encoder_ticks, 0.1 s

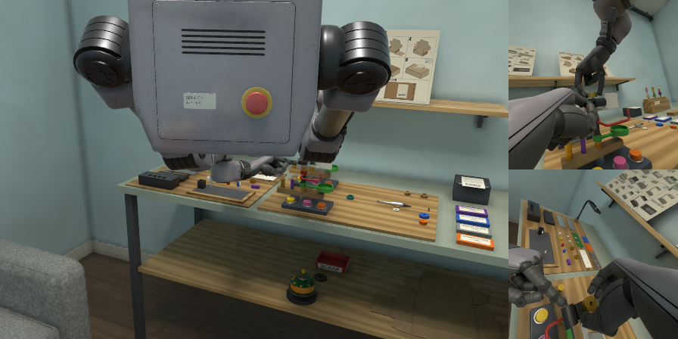R joints 45 -6 65 7 -76 -19, 701 -182 987, -1 -1 -100, 92 38 -1, 31, tips 15 23 124, 22 68 125, 5 69 125, -11 40 63, -27 38 56. L joints 39 -14 40 82 -49 -69, 640 -120 911, 12 -80 -58, -67 37 -64, 0, tips 32 -78 95, 26 -106 124, 5 -40 64, -11 -37 59, -27 -36 54. Torso joints 591. Base. Camera -754 -83 1377, 95 5 -30, 6 -100 2
2566,1982,2788,2129,1183,1829,31,15,23,124,22,68,125,5,69,125,-11,40,63,-27,38,56,2494,1894,2505,2977,1489,1263,0,32,-78,95,26,-106,124,5,-40,64,-11,-37,59,-27,-36,54,591,0,0,2048

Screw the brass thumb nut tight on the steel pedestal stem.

2641,2037,2680,2338,1117,1535,30,15,23,124,22,69,125,5,69,125,-11,40,66,-27,38,59,2496,1894,2502,2979,1490,1262,0,32,-78,95,26,-111,121,5,-40,65,-11,-37,58,-27,-36,54,591,0,0,2048
